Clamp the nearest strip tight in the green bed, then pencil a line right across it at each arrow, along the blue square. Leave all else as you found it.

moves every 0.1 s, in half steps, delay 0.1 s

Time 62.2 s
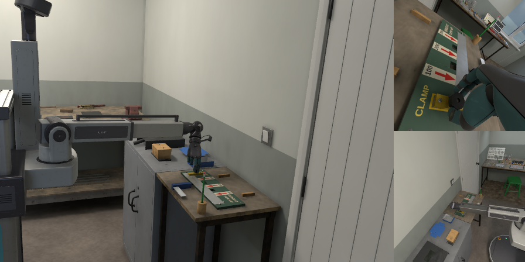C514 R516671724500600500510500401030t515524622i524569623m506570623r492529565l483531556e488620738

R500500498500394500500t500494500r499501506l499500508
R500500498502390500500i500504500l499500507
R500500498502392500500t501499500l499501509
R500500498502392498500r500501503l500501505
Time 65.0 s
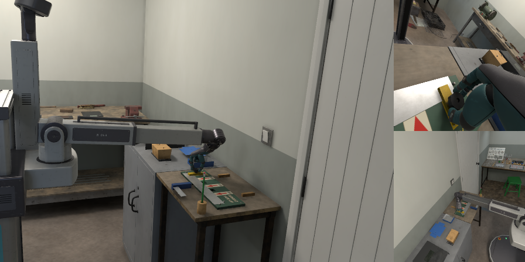C514 R516671724500600500419500558028t514525622i524567623m506569623r491532578l482532570e517620704

R500500500500594500500t502512496i499493498m499493497r500499496l502500496
R500500500500606498500r500499496l502500496
R502498500500610498500t502514496i498492499m500493498r500499496l501500496
R502498500500610498500t502517495i498491498m500492497r500499496l501499496
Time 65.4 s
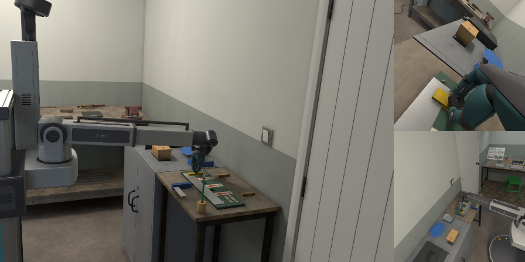C514 R516671724500600499470501595026t515526621i524567623m506568622r492530573l483531564e504620693

R500500498500612498500t502519494i498490498m500491497r500499496l500499496
R500500498500612498500r500499496l500500497
R502500498500612498500r500499496
R502500500500610498500r500500496l500501498
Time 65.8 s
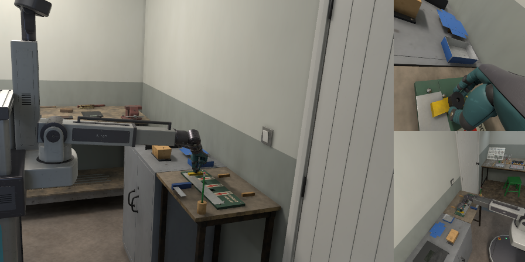C514 R516671724499600499549501587026t515527621i524567623m506568622r492529569l484530559e482620691

R500500500498610498500
R500500500498612498500r500500496
R502500498498612498500
R502498498498612498500
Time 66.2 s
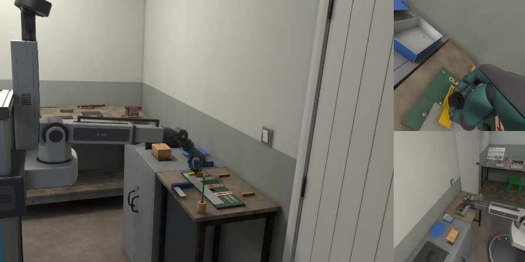C514 R516671724499600500597501526026t515527621i524567623m506568622r492529566l483531557e467620703

R502498498498614500500
R502498498498612500500
R502498498496612500500
R502498498496614502500
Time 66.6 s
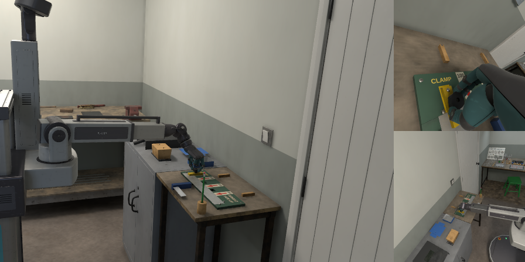C514 R516671724500600501586501448026t515527621i524567623m506568622r492529564l483531556e468620722

R502498498498612502500
R502498498498610502500
R502498498498598502500
R502498498498582504500
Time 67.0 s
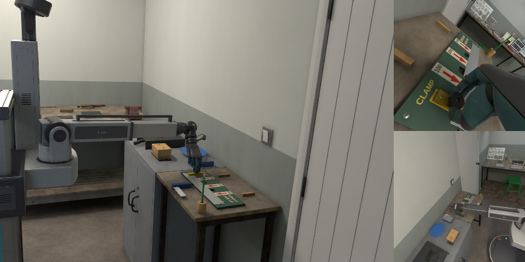C514 R516671724501600501522501402026t514526621i524567623m506568622r492529564l483531556e484620737

R500498498498560504500
R500498498500540504500
R500498498500520502500
hold
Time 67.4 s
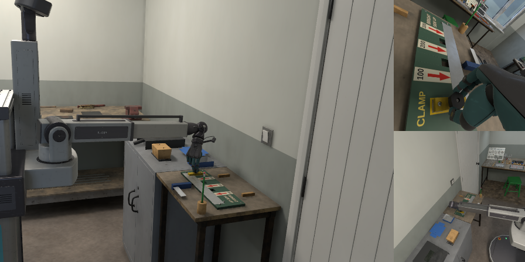C514 R516671724501600500476500403026t514526621i524567623m506568622r492529564l483531556e497620739

R500498498500502502500
hold
Rt503514496i499492498m500493498
R500498498500496500500t501505499i500497500m500498500r500500499
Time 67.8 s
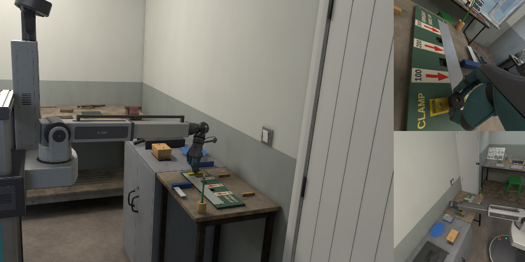C514 R516671724500600500472500404026t514526621i524567623m506568622r492529564l483531556e498620739

R500498498500490500500t500499500i500501500m500501500r499500500
R500498500500480500500r499500500
R502498500500470500500i500501500m500501500r500500499
R502498498500450500500t499500500i500501500m500501500r500500499
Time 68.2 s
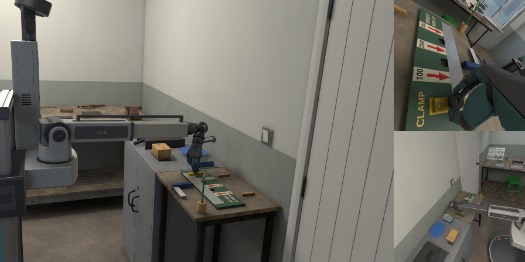C514 R516671724500600500480500402029t515524622i524568623m506569623r492528565l483531556e496620739

R500500498500428500500t499497500i500503500m500503500
R500500498500408500500t499494500i500507500m500506500r500500503l500499504
R500500498500398500500t500494500r500501506l499500505
R500500498502394500500t501497500l500501510
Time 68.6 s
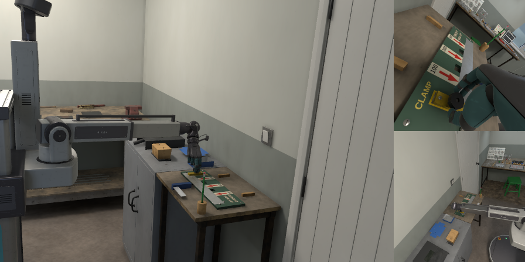C514 R516671724500600500528500404035t514522622i524572623m506572623r492528566l483531557e484620737

R500500498502392500500l500500507
R500500498502390500500r500501503l500500506
R500500498502390498500r499501503l500500504
R502500498502392498500r499501503
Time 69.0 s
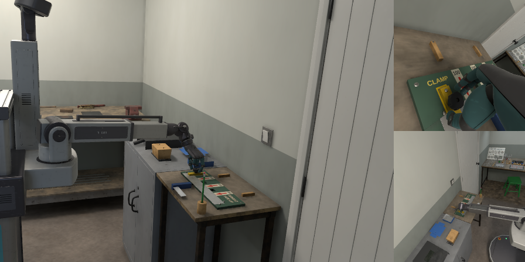C514 R516671724499600500587501451042t515519622i524576623m506576623r492530572l482531566e469620722

R502500498502392500500r499501503l500501502
R502500498502392500500r500501503l501501502
R502500498504392500500l501501502
R504500498504392500500l501501502
